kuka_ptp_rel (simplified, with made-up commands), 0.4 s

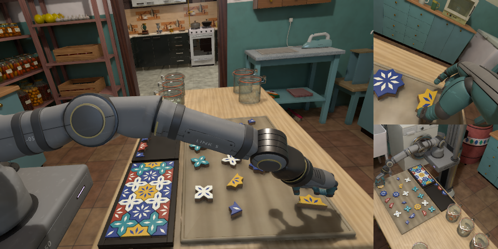R joints -9 74 -21 39 47 27 -3, 752 70 828, 14 35 -93, 97 -23 6, 35, tips 12 7 105, 12 72 106, 6 37 62. Torso joints 508. Base. Camera 492 -325 1223, -4 90 -44, 100 1 -8

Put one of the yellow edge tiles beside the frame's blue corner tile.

PTP_REL {A1 0.12, A2 0.56, A3 0.51, A4 0.12, A5 0.15, A6 -0.73, A7 -0.53}
GRIP(35.2)
